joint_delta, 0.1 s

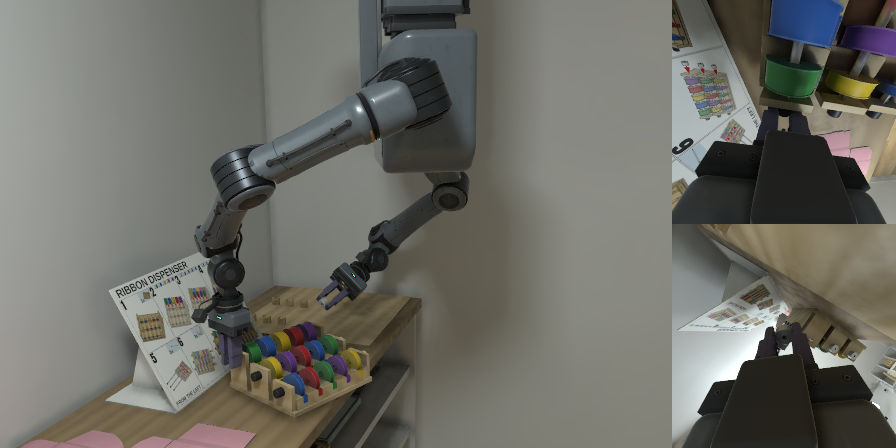R joints -39 18 31 81 -68 22 115, 212 -353 98, 70 60 -38, -66 33 -67, 24. L joints 68 4 -115 70 -58 -12 21, 426 14 85, 0 0 -100, -69 72 0, 19. Torso joints 761. Base. Camera 205 1434 677, -2 -98 -20, -100 2 -3

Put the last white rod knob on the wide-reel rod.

R501482449464483587418476 L500500500499500500499481 B500500500
